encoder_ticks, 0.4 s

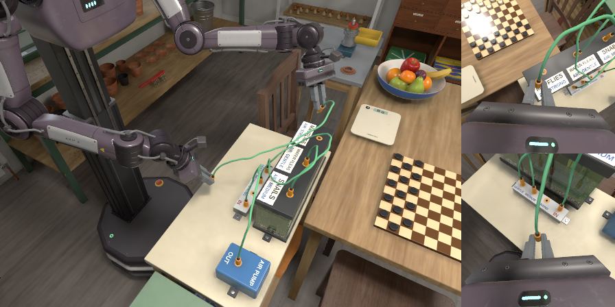R joints -9 11 -16 95 -31 -46 7, 456 -65 99, 41 38 -82, 68 -73 0, 12. L joints 33 -8 30 71 -21 -81 -38, 669 261 236, 41 -27 -87, -54 -84 0, 12. Torso joints 929. Base. Camera 807 -545 835, -34 60 -73, 87 49 -1
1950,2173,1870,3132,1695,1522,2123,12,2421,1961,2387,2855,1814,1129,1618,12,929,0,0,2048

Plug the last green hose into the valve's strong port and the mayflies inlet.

2061,2097,1814,2925,1863,1712,2052,0,2423,1914,2511,2780,1735,1321,1561,0,929,0,0,2048
